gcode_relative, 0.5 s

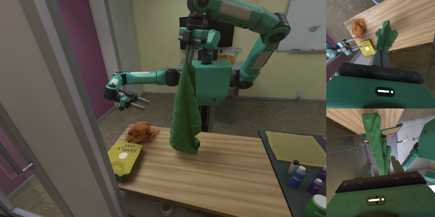R 514 -294 1086, 0 95 -30, -100 0 0, 60. L 507 -63 1319, 2 -17 -99, 49 86 -14, 4. Base. Camera 1183 34 1458, -83 -28 -48, -28 96 -7

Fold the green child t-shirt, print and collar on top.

T2 G91 G1 X4.6 Y1.8 Z0.2 A-0.8 B2.4 C7.9 S0.0
